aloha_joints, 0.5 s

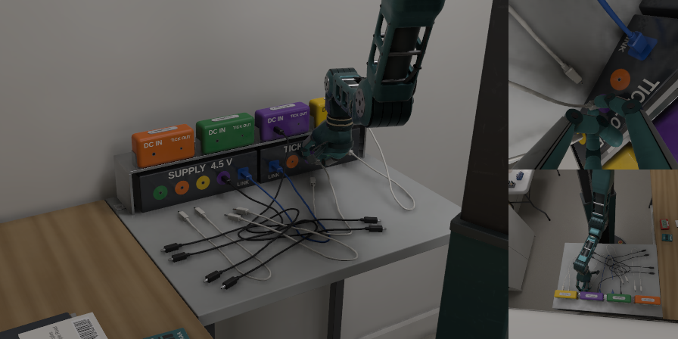R joints 41 13 73 0 -87 -15, 442 -285 865, 57 -28 -77, 69 -34 64, 20, tips 0 29 106, 10 6 150, -12 7 152. Torso joints 826. Base. Camera -411 1004 1563, 57 -70 -43, -77 -63 0
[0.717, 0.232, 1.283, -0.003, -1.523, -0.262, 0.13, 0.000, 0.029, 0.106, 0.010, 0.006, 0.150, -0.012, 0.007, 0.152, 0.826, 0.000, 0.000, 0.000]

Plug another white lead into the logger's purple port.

[0.707, 0.278, 1.214, -0.003, -1.496, -0.252, 0.04, 0.000, 0.029, 0.106, -0.008, -0.004, 0.138, 0.004, -0.002, 0.142, 0.826, 0.000, 0.000, 0.000]
